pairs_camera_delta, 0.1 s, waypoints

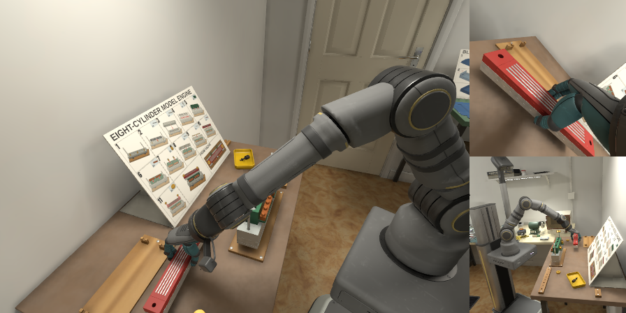R -112 229 527, 1 84 55, -94 -18 29, 28, tips 13 19 104, 21 60 105, 6 60 105. Base. Camera 521, -1 -84 -54

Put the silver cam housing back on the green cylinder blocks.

position x=+59 y=-97 z=-2 rotation rx=+0.0 ry=+0.0 rz=-0.1 grip=-15 thumb thumb_x=+2 thumb_y=+25 thumb_z=-8 index index_x=-2 index_y=-13 index_z=-3 middle middle_x=-1 middle_y=-13 middle_z=-5 | base forward=+0 left=+0 turn_left=+0.0
